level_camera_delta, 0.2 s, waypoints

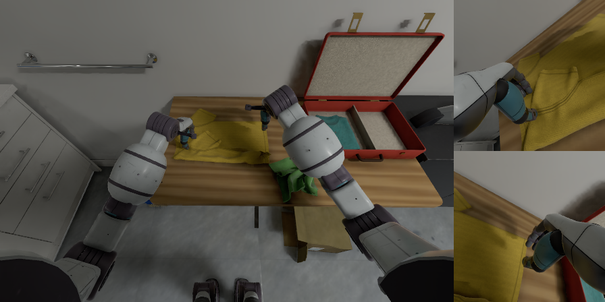R 168 639 580, 0 100 -1, 17 1 98, 28, tips 21 34 153, 30 82 155, 6 82 155. L -178 705 532, 0 100 -1, -11 -1 -99, 44, tips 21 -26 153, 30 -91 154, 6 -90 154. Base. Head 0 56. Camera 728, 0 83 56, 100 0 0

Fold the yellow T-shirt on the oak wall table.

R500500500500500500499t500500500i500500500m500500500 L500502499501501500507t501506500i500496500m500495500 B500500500
